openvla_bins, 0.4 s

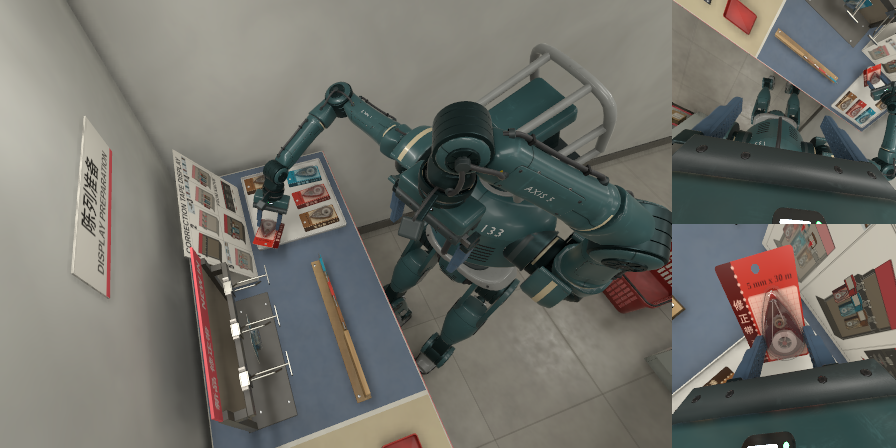R -230 1 1219, -22 77 60, -97 -21 -8, 52. L 139 22 562, 1 55 84, -64 -64 43, 110. Base. Camera 1106, -1 -55 -84

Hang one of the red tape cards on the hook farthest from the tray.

162 179 81 95 133 166 115 128 128 128 128 128 128 255 128 128 128
